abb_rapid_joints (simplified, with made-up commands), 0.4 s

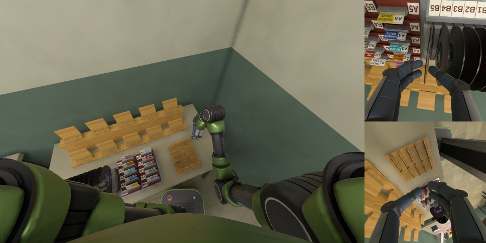R joints -12 5 126 10 -102 -160, 441 -79 324, -25 28 -93, -97 -8 24, 12, tips 0 -15 145, 12 14 147, -12 14 147. L joints 80 -35 130 6 -50 -143, 202 462 188, 50 8 -86, -28 96 -8, 11, tips 0 15 145, 12 -13 147, -12 -14 147. Torso joints 823. Base. Camera 103 -1 974, 56 -1 -83, -2 -100 0
T_ROB_R: MoveAbsJ [-11.9,5.2,125.6,10.1,-101.9,-160.1], v10, fine, tool0;
T_ROB_R: g_MoveTo 11.5;
T_ROB_R: Set_thumb [0.0,-14.8,145.3];
T_ROB_R: Set_index [11.5,13.6,147.1];
T_ROB_R: Set_middle [-11.5,14.0,146.9];
T_ROB_L: MoveAbsJ [79.7,-35.3,130.1,6.1,-50.2,-143.3], v10, fine, tool0;
T_ROB_L: g_MoveTo 11.2;
T_ROB_L: Set_thumb [0.0,15.0,145.4];
T_ROB_L: Set_index [11.5,-13.1,146.8];
T_ROB_L: Set_middle [-11.5,-13.5,147.1];
Set_torso [822.8];
Set_base [0.0,0.0,0.0];

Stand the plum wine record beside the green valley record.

T_ROB_R: MoveAbsJ [-12.0,5.2,125.6,10.0,-101.9,-160.0], v10, fine, tool0;
T_ROB_R: g_MoveTo 11.2;
T_ROB_R: Set_thumb [0.0,-14.0,145.3];
T_ROB_R: Set_index [11.5,13.2,147.1];
T_ROB_R: Set_middle [-11.5,13.6,146.9];
T_ROB_L: MoveAbsJ [96.8,-30.3,138.7,18.0,-67.1,-159.2], v200, fine, tool0;
T_ROB_L: g_MoveTo 12.0;
T_ROB_L: Set_thumb [0.0,15.3,145.3];
T_ROB_L: Set_index [11.5,-13.8,146.8];
T_ROB_L: Set_middle [-11.5,-14.0,147.1];
